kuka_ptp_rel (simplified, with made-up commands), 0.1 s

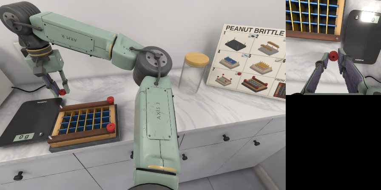R joints -1 107 -73 88 -73 106 -111, 581 383 114, 0 1 -100, -42 91 1, 25. Torso joints 614. Base. Head 9 43. Camera 238 12 449, 73 11 -68, 15 -99 0

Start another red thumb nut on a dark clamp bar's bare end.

PTP_REL {A1 0.05, A2 -0.35, A3 0.72, A4 1.10, A5 0.05, A6 0.38, A7 -9.54}
GRIP(0.0)
